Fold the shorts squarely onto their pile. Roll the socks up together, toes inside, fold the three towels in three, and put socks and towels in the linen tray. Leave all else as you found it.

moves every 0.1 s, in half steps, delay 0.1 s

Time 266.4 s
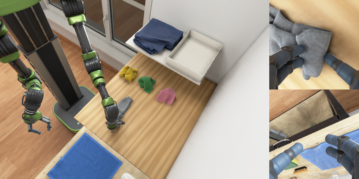C558 R381751331524591466586496551037t500473646i512527646m488527646e338748416 L479802359502595530495530405032t500525645i512476647m488476646e442728436

hold
hold
L498502505502500499500
hold
Lm500499500
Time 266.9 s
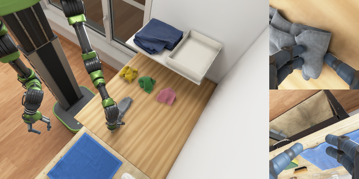C558 R380751331524591466586496551037t500473646i512527646m488527646e338748416 L479803359502595530495531405032t500525645i512476647m488476646e442727436

hold
L498502505503500501500t500496500i500506499m500504500
L499504507509500500500
L500504509516500500500t500496500
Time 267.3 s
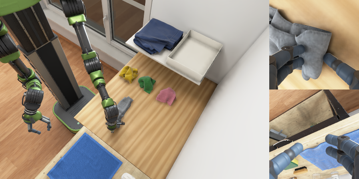C558 R380751331524591466586496551037t500473646i512527646m488527646e338748415 L479803359502595532495532405026t500522645i512479647m488478646e443727435

L500502509520500498500t500496500i500505500m500504500
L501502511520500498500m500504500
L500502512520500498500t500496499i500504499m500504499
L499500510518500499500t500484494i500513495m500513496
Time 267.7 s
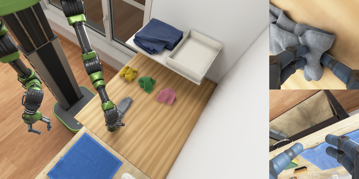C558 R380751331524591466586496551037t500473646i512527646m488527646e338748415 L479803361503591542495542410017t500517644i512484647m488482646e444721429

Lt500475488i500521491m500520492
Lt500481491i500516494m500516494
L499498503t500489495i500511496m500510496
Lt500495498i500507498m500505498
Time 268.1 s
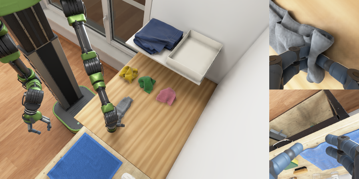C558 R381751331524591466586496551037t500473646i512527646m488527646e338748416 L479803361503588547496547412004t500509642i512488645m488489644e445717425

Lt500498500i500504499m500503500
Lt500497500i500505499
Lt500487494i500513495m500511496
Lt500477487i500521491m500520491
Lt500477486i500521490m500520490
hold
Lt500477487i500521490m500519491
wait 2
L500496504493500499500
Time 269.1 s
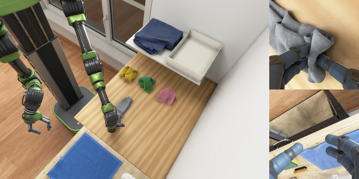C558 R381751331524591466586496551037t500473646i512527646m488527646e338748416 L479803361503588547495547412003t500509642i512489645m488490645e445717425

L499492507485502502500
L500488512473502501500
L500482516463504504500
L499478519458504503500
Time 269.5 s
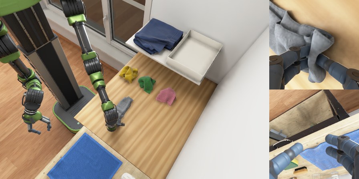C558 R381751331524591466586496551037t500473646i512527646m488527646e338748416 L479802362503592538495538408003t500509642i512489645m488490645e442727435

L500478521456504504500
L500478521456504504500
L502480520456504504500
L502480520457506506500
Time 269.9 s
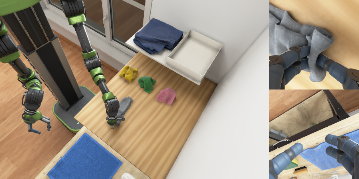C558 R380751331524591466586496551037t500473646i512527646m488527646e338748415 L479799364502599514492514401003t500509643i512489645m488490644e438738451

L503482521457508506500
L503482521456510507500
L504482523457510508500
L506484522458512507500t500476486
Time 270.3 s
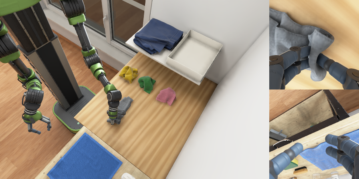C558 R381751331524591466586496551037t500473646i512527646m488527646e338748415 L479796366499599489487489401002t500510643i512490645m488491644e435744464

L506486522458512507500
L506490522458512507500
L506494524458512507500
L507498526459514509500
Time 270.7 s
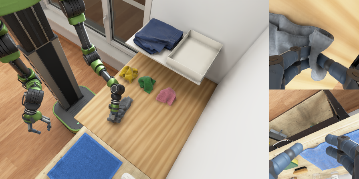C558 R381751331524591466586496551037t500473646i512527646m488527646e338748415 L480794369493594466481466408002t500510643i512490645m488491644e432746472

L508500527458514512500
L508500527459514514500
L508502527459514514500
L509502525461516513500
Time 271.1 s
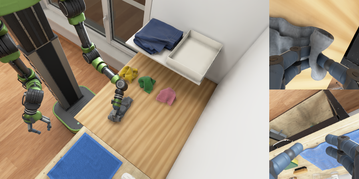C558 R381751331524591466586496551037t500473646i512527646m488527646e338748415 L481794373484583446477444420002t500510643i512490645m488491644e432747476

L509504525461516513500
L511510524459516514500
L511516524462516514500
L511518519468514513500
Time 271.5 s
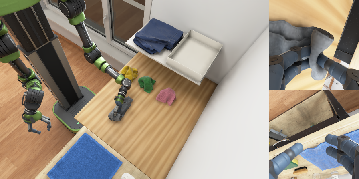C558 R381751331524591466586496551037t500473646i512527646m488527646e338748415 L483795377473567431475426438002t500510643i512490645m488492644e437746475

L509516516475512509500
L503510510485506506500
hold
L497500504
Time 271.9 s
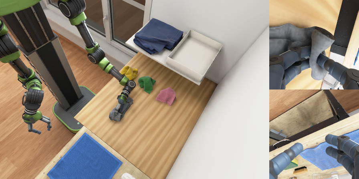C558 R381751331524591466586496551037t500473646i512527646m488527646e338748415 L484798379465556425476417450002t500510643i512490645m488492644e443744473

hold
hold
hold
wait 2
L500498504498502501500
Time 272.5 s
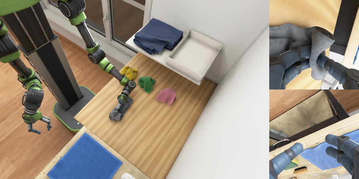C558 R381751331524591466586496551037t500473646i512527646m488527646e338748415 L484798379465555424476417450002t500510643i512490645m488492644e443744473

L502498508
L507498512498504501500
L509500516498506501500
L506500515
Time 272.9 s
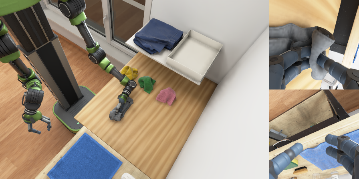C558 R381751331524591466586496551037t500473646i512527646m488527646e338748415 L485797381463554425476416451002t500509643i512490645m488492644e445743473

L505500513498504501500
hold
hold
hold
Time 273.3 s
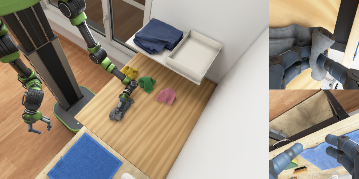C558 R381751331524591466586496551037t500473646i512527646m488527646e338748415 L486798382462554425475416452001t500509643i512490645m488492644e446743473

hold
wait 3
L503502510510500494500t500479488i500517492m500514493
L506502515523500487500t500493496i500505497m500502498
L508500518533500481500t500510502i500490501m500488502
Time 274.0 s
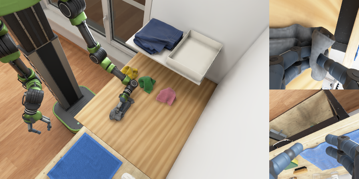C558 R381751331524591466586496551037t500473646i512527646m488527646e338748415 L486798383463559428473419448002t500510643i512490645m488491644e445743473

L507496517538500479500t500516503i500485502m500484503
L505496513542500477500t500518503i500484502m500484502
L504496511542500477500m500490501
L503496510542500477500t500504500i500496500m500496500
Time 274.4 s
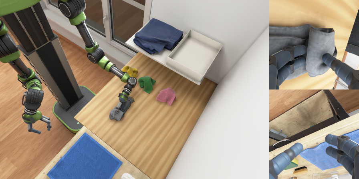C558 R381751331524591466586496551037t500473646i512527646m488527646e338748415 L488798386471578444464437431034t500526646i512475647m488475647e440745475

L503496510543498478500
L502496508543500478500i500501500
L502496508542500477500
L502496503542500477500
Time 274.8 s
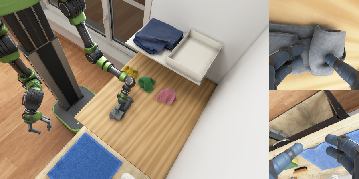C558 R381751331524591466586496551037t500473646i512527646m488527646e338748415 L488799388482592465458461418035t500527645i512475646m488474646e438745474

L500496500542500477500
L498494497542498477500
L496494497540498478500
L497494499528500484500
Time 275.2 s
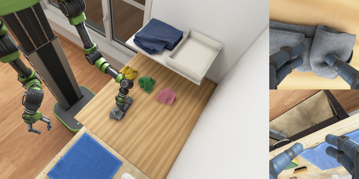C558 R381751331524591466586496551037t500473646i512527646m488527646e338748415 L489798388495599489455488412035t500527645i512475647m488474646e438745470

hold
hold
hold
L500500500
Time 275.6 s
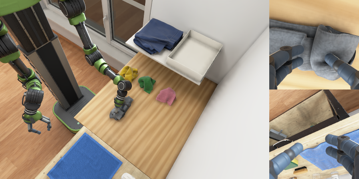C558 R381751331524591466586496551037t500473646i512527646m488527646e338748415 L489798388498600496454495411035t500527645i512475646m488474646e438744469

hold
hold
hold
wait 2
L498492501502500499500
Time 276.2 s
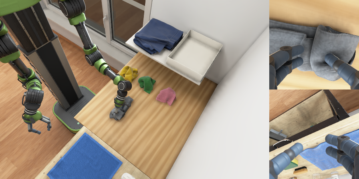C558 R381751331524591466586496551037t500473646i512527646m488527646e338748415 L489798388498600495454495411035t500527645i512475646m488474646e438744468

L497486502505500497500
L497476502507498496500
L496470500509498495500
L497474499
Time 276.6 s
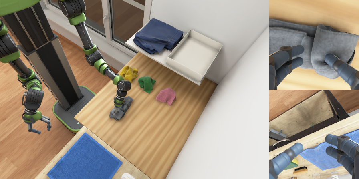C558 R381751331524591466586496551037t500473646i512527646m488527646e338748415 L489795388500600499455499411035t500527645i512475647m488474646e438744468

L498484501505500497500
hold
hold
hold
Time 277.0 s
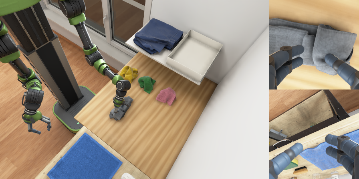C558 R381751331524591466586496551037t500473646i512527646m488527646e338748415 L488793388501600501455502411035t500527645i512475646m488474646e438744467

L495490496505500497500t500504500i500495500m500496500
L492480491510500494500t500507500i500493500m500493500
L489476481516500491500t500506500m500494500
L486478476516500491500
L488484475512500493500
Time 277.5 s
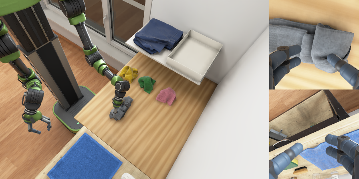C558 R381751331524591466586496551037t500473646i512527646m488527646e338748415 L487790385505600509455510411047t500533645i512469647m488469647e438743463

L491490480509500495500
L493494488
hold
hold
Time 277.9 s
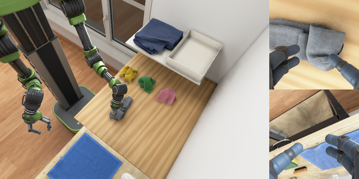C558 R381751331524591466586496551037t500473646i512527646m488527646e338748415 L486789383507599512455514412048t500533645i512468647m488468647e439741460

hold
L496500497502500499500
L492502491503500498500
L487504480507502496500
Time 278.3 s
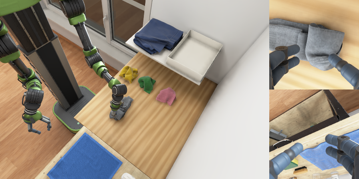C558 R381751331524591466586496551037t500473646i512527646m488527646e338748415 L486789382508599513455515412048t500533645i512468647m488468647e439741459

L481506474509502495500
L479510471510502494500
L479512471510502494500
L483518473514502492500
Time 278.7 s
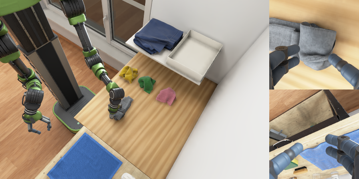C558 R381751331524591466586496551037t500473646i512527646m488527646e338748415 L483791377511598519455522414048t500533645i512468647m488468647e439739455

L486524478514502492500
L490530487514500492500
L495534496510500494500
L497536499507500496500
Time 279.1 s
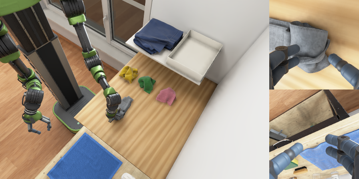C558 R381751331524591466586496551037t500473646i512527646m488527646e338748415 L481796374515595528455531416048t500533645i512468647m488468647e439737450

L499538503505500497500
L499532503
L502524503
L501514502501500497500
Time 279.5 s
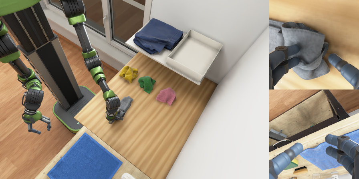C558 R381751331524591466586496551037t500473646i512527646m488527646e338748415 L481801374516594530456533417048t500533645i512468647m488468647e439736448

hold
L499502503
hold
hold
L500502504503500498500t500496500i500505500m500505500
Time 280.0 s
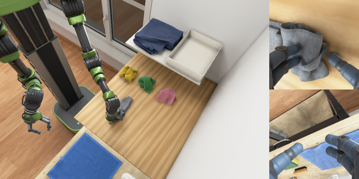C558 R380751331524591466586496551037t500473646i512527646m488527646e338748415 L481802374517594530456534417047t500532645i512468647m488468647e439736448

L502502508509500495500
L503502510512500493500i500505500m500505500
L503502510514500492500t500496500i500505500m500505500
L500502509513500495500t500496501i500505500m500505500
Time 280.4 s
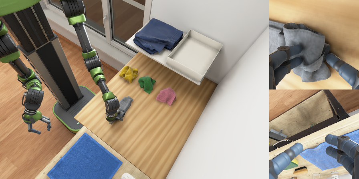C558 R381751331524591466586496551037t500473646i512527646m488527646e338748415 L482802375520592535457540419038t500528645i512472647m488473647e439735447

L500502509512500493500i500505500m500505500
L500500509512500493500t500496501i500505500m500505500
L503500510512500493500t500496500i500505500m500505500
L503500510510500494500t500495500i500505500m500505500
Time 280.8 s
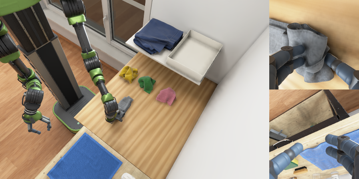C558 R381751331524591466586496551037t500473646i512527646m488527646e338748415 L482802376523588541459547422028t500523646i512478647m488478647e439734444

L503498510507500496500t500495500i500505500m500505500
L503496510502500499500t500495500i500505500m500505500
L503496510497500502500t500495500i500505500m500505500
Lt500494500i500505500m500505500
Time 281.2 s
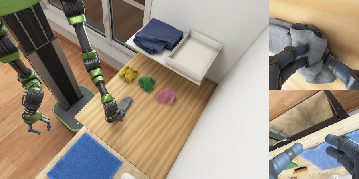C558 R381751331524591466586496551037t500473646i512527646m488527646e338748415 L483802377524587543459549423018t500518646i512482647m488483647e439734444

Lt500494500i500506500m500506500
Lt500494500i500506500m500506500
Lt500494499i500507499m500507499
Lt500493499i500508499m500508499
L499498503t500498499i500508499m500508499
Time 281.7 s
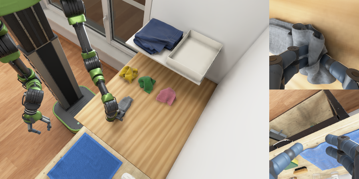C558 R381751331524591466586496551037t500473646i512527646m488527646e338748415 L483802378523588542459548423010t500513647i512486648m488487648e439734445

Lt500497499i500504499m500504499
Lt500485493i500513494m500513494
Lt500473485i500522489m500521489
Lt500466479i500528485m500527485
Lt500468481i500527486
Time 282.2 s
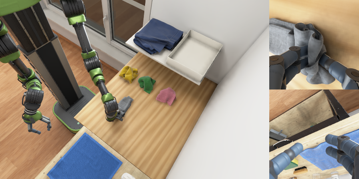C558 R381751331524591466586496551037t500473646i512527646m488527646e338748415 L483802378523588542459548423006t500511645i512487647m488489647e439734445

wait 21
L498496501493500504500
L497492499486500508500
L497486499476500514500
L497482499467500519500
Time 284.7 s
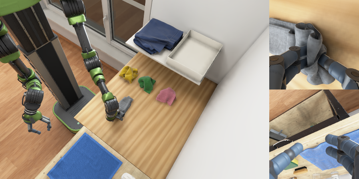C558 R381751331524591466586496551037t500473646i512527646m488527646e338748415 L483801377520591536457542420006t500511645i512487647m488489647e439736448

L496478500462500521500
L498476501460500522500
L499478503460500522500
L500478504460500522500
